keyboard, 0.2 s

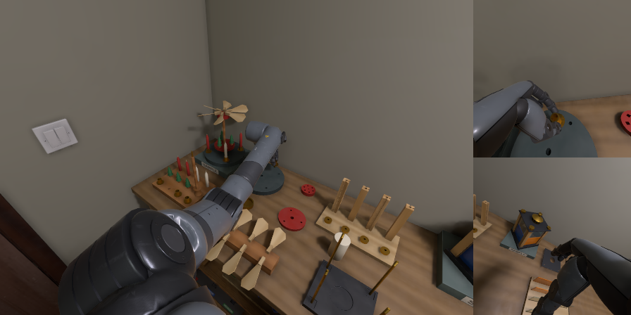R 554 323 0, 0 100 0, 81 0 59, 96, tips 17 -13 122, 29 106 123, 6 107 125, -18 107 121. L 162 555 742, 25 96 -10, -25 -3 -97, 5, tips 17 -31 123, 25 -61 124, 6 -44 65, -13 -41 58. Base. Head 54 36. Camera 1472, 0 59 81, 100 0 0

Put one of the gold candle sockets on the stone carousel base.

L> d16 f19 w1 x5
